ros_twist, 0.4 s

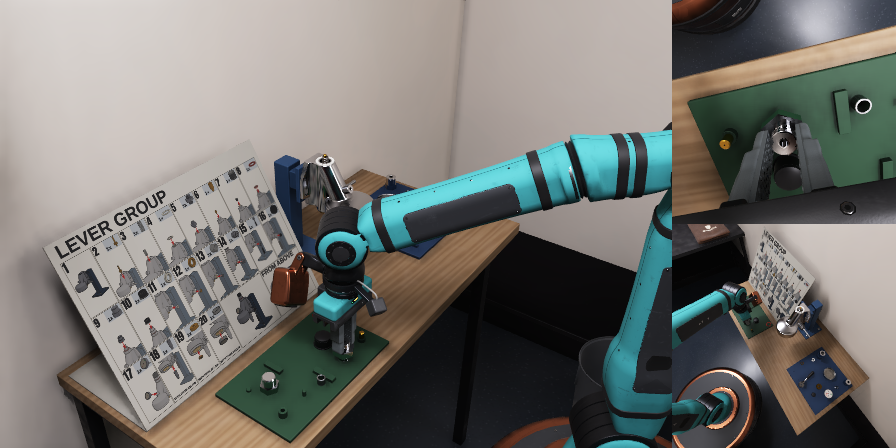R 377 405 47, 0 0 -100, -34 94 0, 22. Base. Camera -399 919 906, 70 -45 -55, -55 -84 -1

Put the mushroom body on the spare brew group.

twist: {linear: {x: 0.014, y: -0.008, z: 0.089}, angular: {x: -0.01, y: 0.01, z: 0.20}}
gripper: {position: 0.000}
cmd_vel: {linear: {x: 0.000, y: 0.000}, angular: {z: 0.000}}
